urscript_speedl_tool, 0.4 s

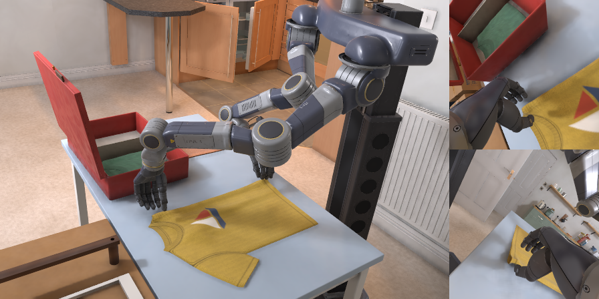R 176 730 1192, 23 90 -37, 49 -44 -76, 41, tips 15 19 125, 21 75 125, 4 74 126, -13 75 122, -27 77 109. L -139 731 993, 24 90 -37, 48 -44 -76, 40, tips 15 -19 124, 21 -75 125, 4 -74 125, -12 -75 122, -27 -77 109. Base. Camera 776, 3 48 88, 100 -6 0

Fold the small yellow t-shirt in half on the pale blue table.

speedl(in_tool([0.001, 0.020, -0.034, 0.24, 0.01, 0.01]), a=5) # right
rq_move(148) # right
set_thumb([0.000, 0.000, 0.000]) # right
set_index([0.000, 0.000, 0.000]) # right
set_middle([0.000, 0.000, 0.000]) # right
set_ring([0.000, 0.000, 0.000]) # right
set_little([0.000, 0.000, 0.000]) # right
speedl(in_tool([-0.001, 0.016, -0.035, 0.24, -0.01, 0.00]), a=5) # left
rq_move(148) # left
set_thumb([0.000, 0.000, 0.000]) # left
set_index([0.000, 0.000, 0.000]) # left
set_middle([0.000, 0.000, 0.000]) # left
set_ring([0.000, 0.000, 0.000]) # left
set_little([0.000, 0.000, 0.000]) # left
set_base([0.000, 0.000, 0.000])
